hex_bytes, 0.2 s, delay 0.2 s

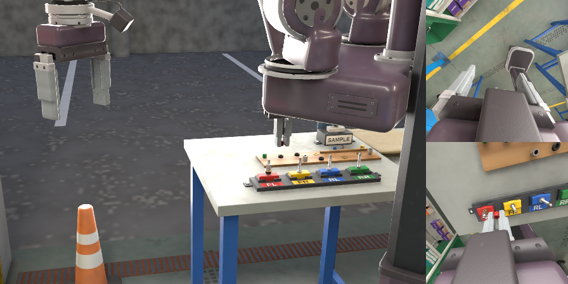R 194 447 1303, 1 100 2, 98 -2 19, 12. L -209 206 767, 0 100 0, 53 0 85, 94. Base. Camera 562, 0 33 94, 100 -1 0

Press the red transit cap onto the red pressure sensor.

7D07BF85C800800800FFF7FB7FA801800800800000800800800
